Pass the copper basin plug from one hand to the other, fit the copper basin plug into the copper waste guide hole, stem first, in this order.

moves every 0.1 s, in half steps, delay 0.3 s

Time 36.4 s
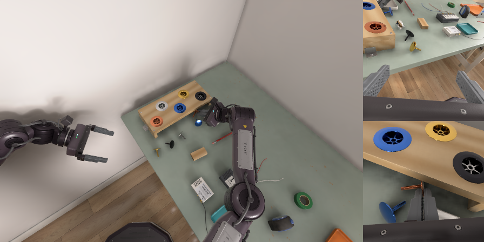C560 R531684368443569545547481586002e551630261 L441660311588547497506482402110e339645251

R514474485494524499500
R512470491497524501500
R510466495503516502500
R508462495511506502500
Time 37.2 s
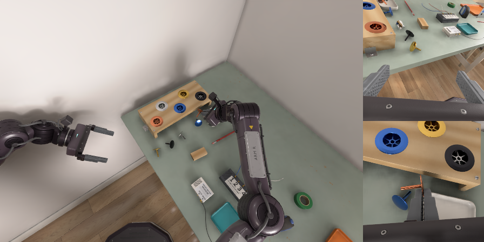C560 R536673363459575551561481577002e561627252 L440660311588547497506482402110e339645251

hold
hold
hold
hold
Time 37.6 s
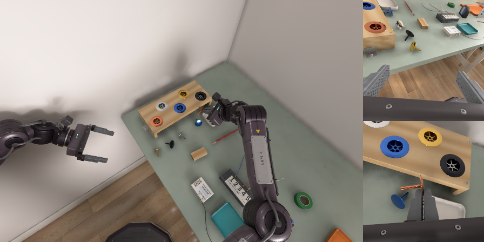C560 R537669363457572554557476578002e562627250 L441660311588547497506482402110e339645251

R499498495
R497496493
hold
hold
hold
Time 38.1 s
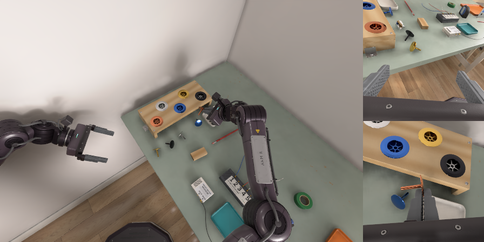C560 R537669362457572554557476578002e563627250 L441660311588547497506482402110e339645251

R494488494504494500500 L507494500499498502494
R489478491510486499500 L518490501498494503488
R487466487516480500500 L527486505497492505500
R483460485520476502500 L534484506497490505483
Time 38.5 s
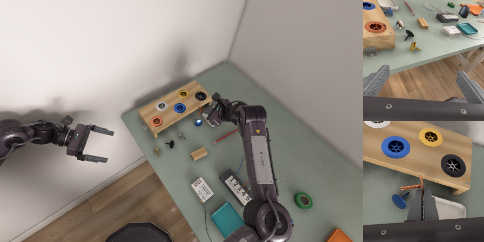C560 R536668362456571554556475579002e563627249 L441659312588547497507481402110e339645251

R482460484521474504500 L538482507494490506500
R480462483522472502500 L537482508494488506494
R476468481522472502500 L539482509496488507500
R474474477522472502500 L540480508495488509494
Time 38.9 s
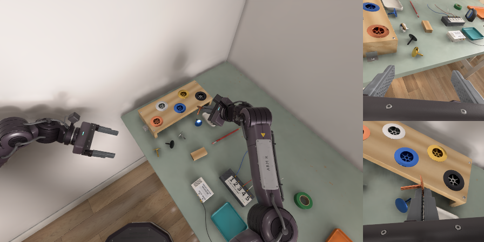C560 R533661359445563555542464583002e566627246 L449656313586551502515478404093e344643255

R475482476522472502500 L538480507495488509500
R473486475522470502500 L538480507494488506495
R472490473522470502500 L538480507494488506500
R471492475522472502500 L538482507496488507494
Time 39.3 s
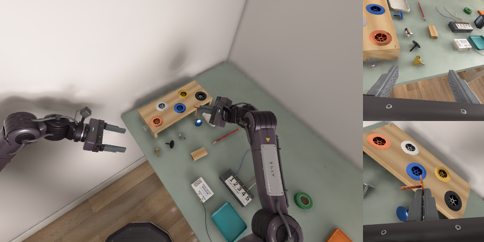C560 R528655355433553552524450583002e568628242 L458652316582556507525475406081e350640261

R472492473522472502500 L540482508496490507500
R473492472522470502500e500494500 L539480509496490507494
R473492472522470502500e504484498 L538480507495488509500
R473492472522472502500e499484497 L538480507493488508494
